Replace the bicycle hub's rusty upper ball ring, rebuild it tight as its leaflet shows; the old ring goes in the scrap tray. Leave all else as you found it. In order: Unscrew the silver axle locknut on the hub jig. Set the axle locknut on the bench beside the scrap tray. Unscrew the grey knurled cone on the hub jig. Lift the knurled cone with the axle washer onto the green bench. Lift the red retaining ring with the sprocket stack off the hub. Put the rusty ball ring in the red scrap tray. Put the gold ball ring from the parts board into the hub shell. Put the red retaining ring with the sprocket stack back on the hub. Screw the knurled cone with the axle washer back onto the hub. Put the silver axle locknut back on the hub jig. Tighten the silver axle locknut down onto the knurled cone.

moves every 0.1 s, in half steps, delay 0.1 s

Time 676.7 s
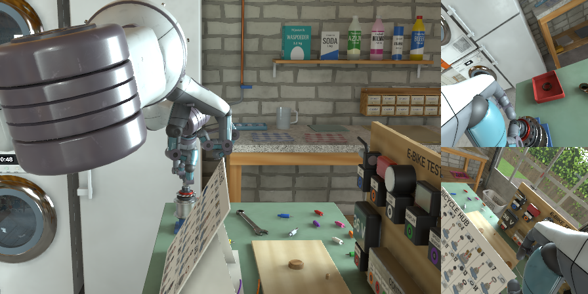C512 R493554490500600500592500538025t524526633i525590635m509554593e469510364 L476606632500600500537500407002t524459634i527428636m509445588e386535657

hold
Lt501492496i501508496
hold
Lt501491496m500500499
Lt501490496i502509496
hold
Lt501489495i502510495m500500499
hold
Lt501488494i502511494m500500499
hold
Lt501487494i502512493m500500499
hold
Lt501486494i502513493m500500499
hold
Lt502485493i503514492m500500499
hold
Lt502484492i502515491m500500499
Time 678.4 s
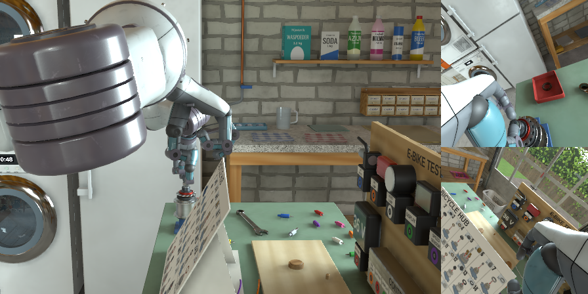C512 R493554490500600500592500538025t524526633i525590635m509554593e469510364 L476606632500600500537500407002t525459634i528428636m509445584e386535657

hold
Lt502483491i502516490m500500499
hold
L500502500500524500500t503482491i504517490
L500504500500566500500
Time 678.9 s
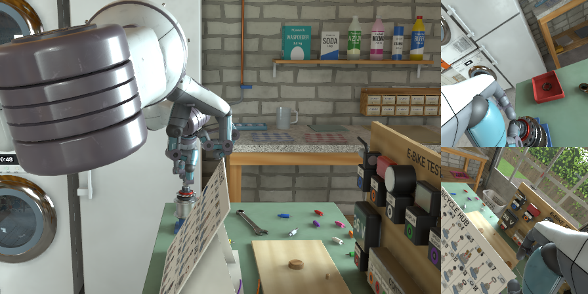C512 R493554490500600500592500538025t524526633i525590635m509554593e469510364 L476606632500600500537500407002t524459634i527428636m509445583e386535657

L500506503500600500500t503481490i504518489m500500499
L500506503499614498500
L501508502499618498500t501479489i504519488
L501508502497618500500
L501508502497612500500
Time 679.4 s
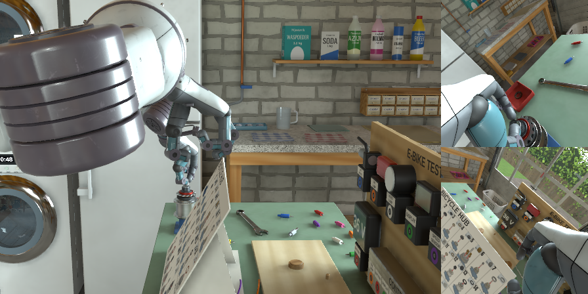C512 R493554490500600500592500538025t524526633i525590635m509554593e469510364 L476606632500600500459500409002t526459634i527428636m509445582e365530662

L501508502498600497500t501478488i504520487m500499499
L500508500498592497500
L500508500498582497500t501477488i504521487m500500499
L500508500499570498500
L500508500499564498500t502476487i505522486m500500499
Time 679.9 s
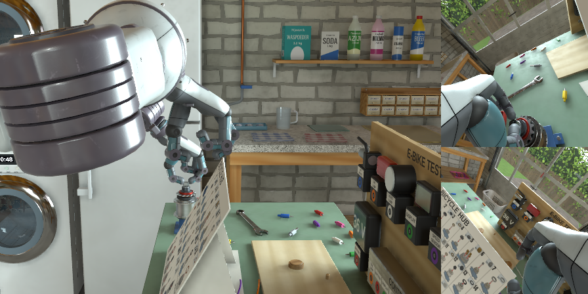C512 R493554490500600500592500538025t524526633i525590635m509554593e469510364 L477606632499600500403499477003t526459634i527427636m509445581e345523662

L500508500497564500500
L501508502497562500500t502475486i505523485
L501508502499560498500
L501508502499560498500
L501508502497562500500t502474485i506524484m500500499
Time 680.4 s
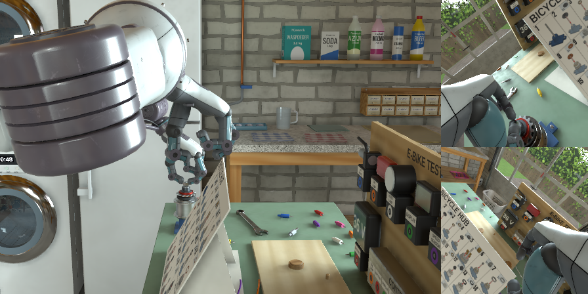C512 R493554490500600500592500538025t524526633i525590635m509554593e469510364 L477606632500600501403499525003t526459634i527427636m509445580e345523662

L501508502498566501500e537504503
L503508500499570498500
L503508500499576498500
L503508500498588501500
L503508500498596501500
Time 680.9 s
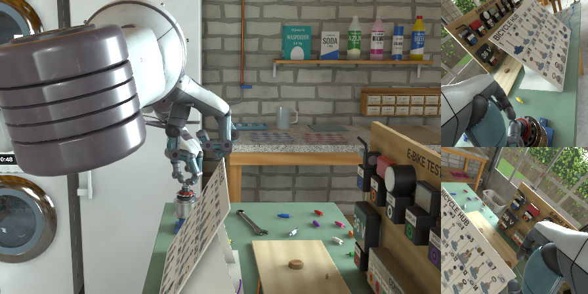C512 R493554490500600500592500538025t524526633i525590635m509554593e469510364 L477606632501600501438500579003t526459634i527427636m509445580e357526662

L503506500498572501500
L503506500498534501500t502473484i506525483m500499499
hold
hold
L503504500t502476487i505522487
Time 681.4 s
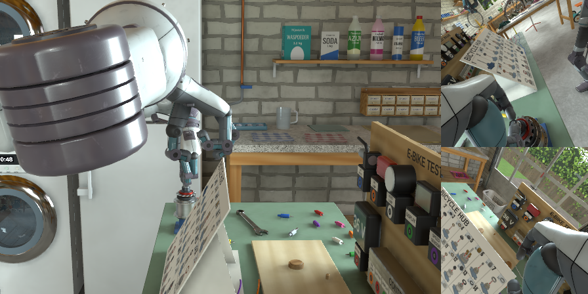C512 R493553490500600500592500538025t524526633i525590635m509554593e469510364 L477606632500600500474500597003t526459634i527427636m509444579e366529662

L503500500t501490495i502510495
Lt500501500i500501500
L503500500500494500500i500499500
L501500502500458500500t500501500
L500502503500422500500t500501500i500498500
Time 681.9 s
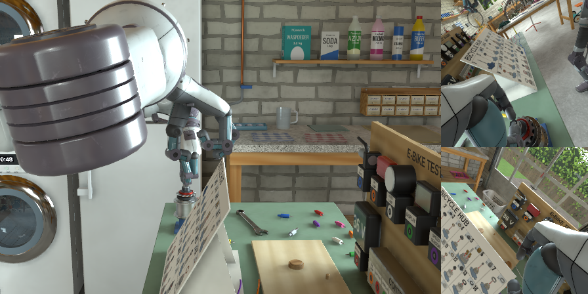C512 R493554490500600500592500538025t524526633i525590635m509554593e469510364 L477606632500600500473500596004t526460634i527428636m509444579e366528662

L497500502500412500500t500503500i500497500
L497498500500420497500t500504500i500496500
L498498501500428497500t500503500m500500501
L498502501502432499500t499499500i499498500m500501506
L500502500500436500500m500502509
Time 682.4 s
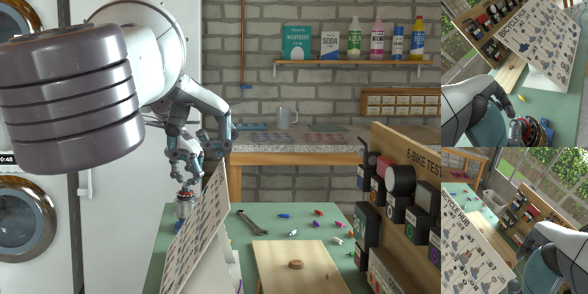C512 R493553490500600500592500538025t524526633i525590635m509554593e469510364 L477606632499600500419499558010t526464634i527423636m509444579e350525662

L500500500500440497500t499498499m500502509
L498498501500440497500t499499499m499500507
L497498500502438499500m499500505
L499500498502438499500
L500500500502438499500
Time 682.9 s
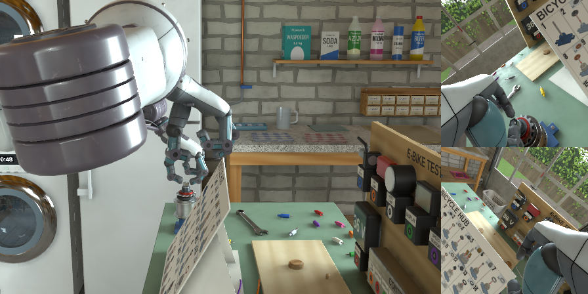C512 R493554490500600500592500538025t524526633i525590635m509554593e469510364 L476606632499600499400499507007t524462633i526422636m508446591e344523662

L501500502502434499500
L501500502503426500500
L500500500503420500500e547510503
L499500498503410500500
L500498500504398502500
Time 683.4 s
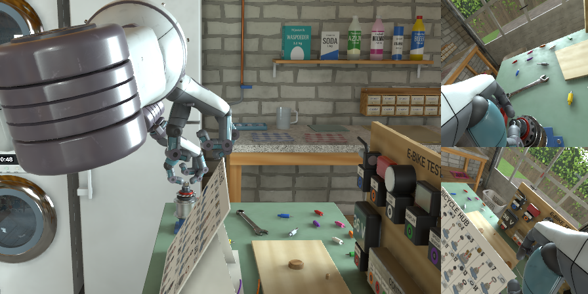C512 R493554490500600500592500538025t524526633i525590635m509554593e469509364 L476606633500600498419499442007t524461633i526422636m508446592e352525662

L498502497504390502500e614528494
L500500500505388504500
L502498499505388504500
L500498497504390505500
L499500496504412505500e592522478
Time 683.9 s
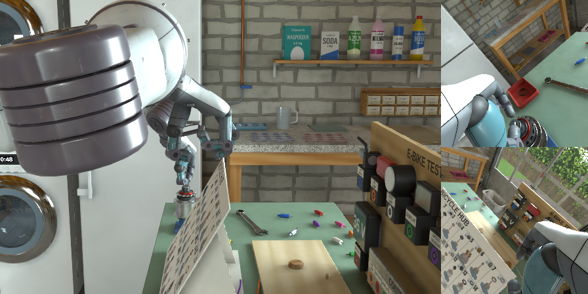C512 R493554490500600500592500538025t524526633i525590635m509554593e469510364 L476606632502600499501499400007t524462633i526422636m508446592e379533659

L499500498504442505500i500501499
L500498500502470503500t500496500i501505500
hold
Lt500496500i501505500
Lt500501500i501505500
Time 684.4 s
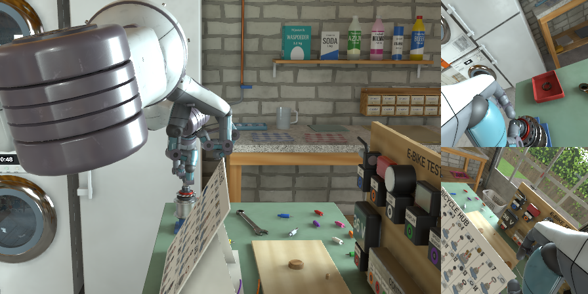C512 R493554490500600500592500538025t524526633i525590635m509554593e469510364 L476606632501600500538499407003t524459634i527426636m508446592e386534657

Lt500500499i500502499
Lt501489494i502510494m500500498
Lt502479489i503518488m501500496
Lt504474485i505523484
Lt503474485m500500496
Lt503473485i504525484m500500496
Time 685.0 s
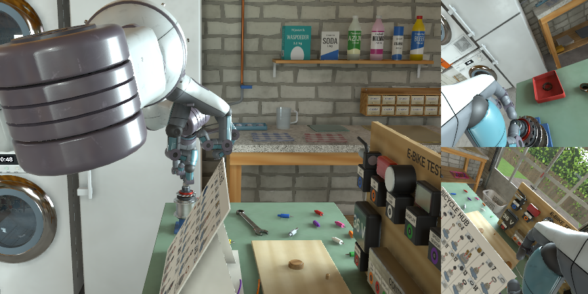C512 R493554490500600500592500538025t524526633i525590635m509554593e469510364 L476606632500600500538500407002t525459633i529428636m509446589e386534657

Lm500500496
Lm500500496
L499502498500502500500
L500502500500532500500t505473484m500500496
L498504501500576500500
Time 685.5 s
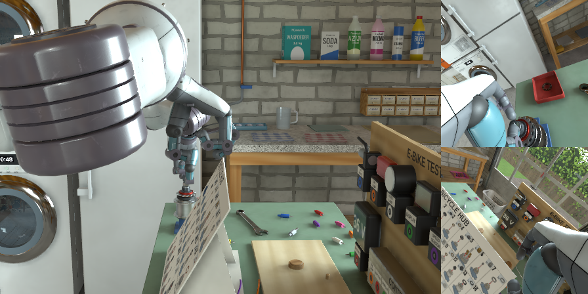C512 R493554490500600500592500538025t524526633i525590635m509554593e469510364 L476606632501600500537500407002t523459634i527428636m509446583e386534657

L500506503500606500500
L500508503500616500500m500499498
L501508502497618500500
L501510502497618500500
L500510500499610498500
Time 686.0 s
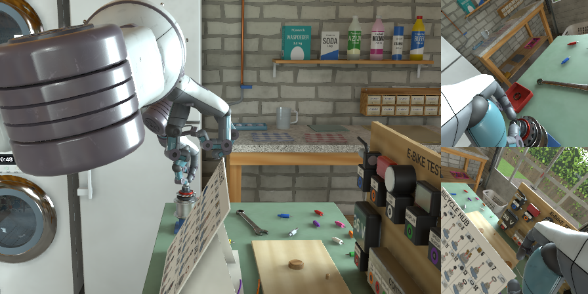C512 R493554490500600500592500538025t524526633i525590635m509554593e469510364 L476606632499600500447499415003t525459634i527428636m509445579e359528662

L500510500499600498500
L500510500496590498500
L500510500496578498500
L500510500499570498500
L500510500499564498500
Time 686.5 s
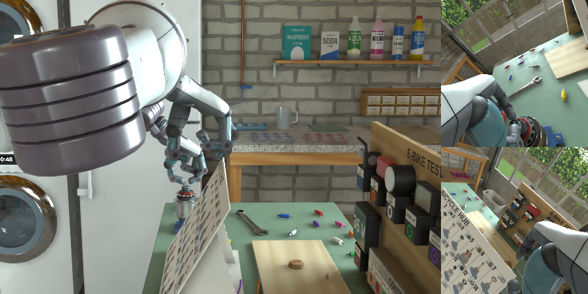C512 R493554490500600500592500538025t524526633i525590635m509554593e469510364 L477606632499600500404499474003t525459634i527428636m509445579e345524662

L500510500499562498500
L500508500499562498500
L500508500499562498500
L500508500498560501500
L500508500498562501500
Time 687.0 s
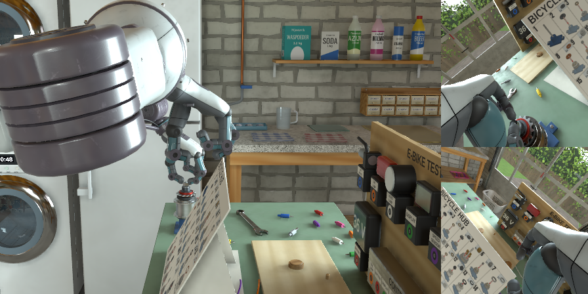C512 R493554490500600500592500538025t524526633i525590635m509554593e469510364 L477606632500600501404500528003t525459634i527428636m509445579e345523662

L500508500498566501500e541506502
L502508499499570498500e546506502
L502508499499576498500e562512500
L500508500500588500500e578518498
L500508500498594501500e585520495
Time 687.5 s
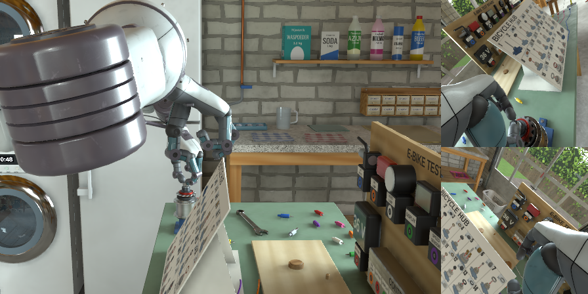C512 R493554490500600500592500538025t524526633i525590635m509554593e469510364 L477606632501600500435500576003t525459634i527428636m509445579e354525662

L502508499498564501500
L503508500498528501500
hold
hold
L501504502501500502500t502479489i504519488
